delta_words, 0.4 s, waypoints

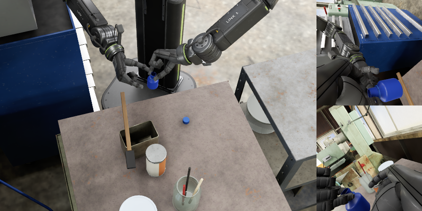R -37 1030 805, 92 27 -30, -31 0 -95, 38, tips 13 5 105, 13 74 105, 5 37 62, -9 34 55, -18 33 50. L -5 1007 799, -57 69 -44, 61 1 -79, 6, tips 13 -26 104, 13 -52 105, 6 -37 54, -8 -34 49, -18 -34 44. Camera 1349, 1 83 56, 100 -1 0

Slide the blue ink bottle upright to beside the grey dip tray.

R left 23 up 13 away 13 cw 3 close 1t500500500i500501500m500500500r500500500l500500500 L right 2 up 4 near 15 tipaway 0 close 6t500493498i501507498m500500500r500501501l500500500
